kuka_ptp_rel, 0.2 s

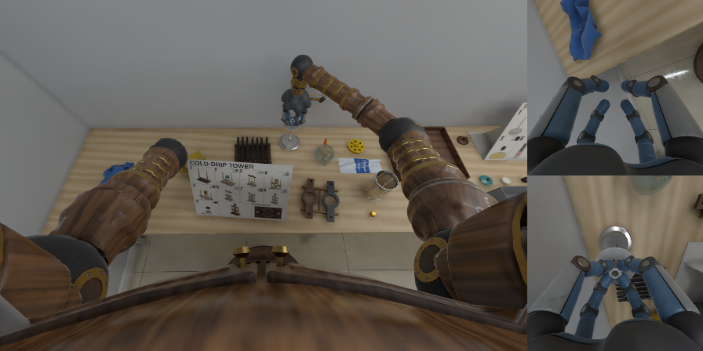R joints 29 60 -79 73 58 -90 -86, 785 -157 182, 0 -1 -100, -60 80 -1, 16, tips 0 -18 178, 18 0 178, 0 18 178, -18 0 178. L joints 1 55 124 140 -14 -107 -35, 205 610 212, 37 31 -87, 33 -93 -19, 38, tips 0 29 179, 29 0 179, 0 -29 179, -29 0 179. Torso joints 526. Base. Camera 101 0 950, 45 -1 -89, -2 -100 0

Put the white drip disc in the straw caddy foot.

R: PTP_REL {A1 -0.55, A2 -1.01, A3 -0.34, A4 -1.73, A5 -0.83, A6 1.56, A7 -0.71}
R: GRIP(1.4)
